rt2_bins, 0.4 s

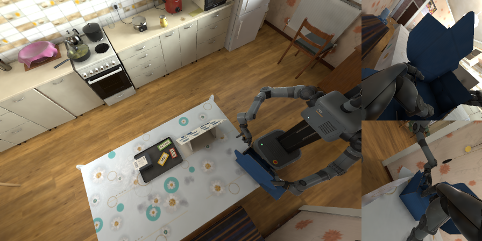R 596 -163 104, 44 27 -86, -27 95 17, 69, tips 16 -13 122, 29 102 124, 6 44 75, -13 40 67. L 571 127 74, 2 -99 -11, -99 -4 12, 47, tips 17 -4 124, 28 -90 125, 6 -44 75, -13 -40 67. Base. Camera 1182 35 1403, -13 -43 -89, -90 42 -7

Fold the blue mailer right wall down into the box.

0 128 128 128 128 128 128 77 128 128 128 128 125 129 128 128 128 128 128 128 128 128 128 128 128 128 136 128 129 128 128 128 128 128 128 128 128 128 128 128 128 128
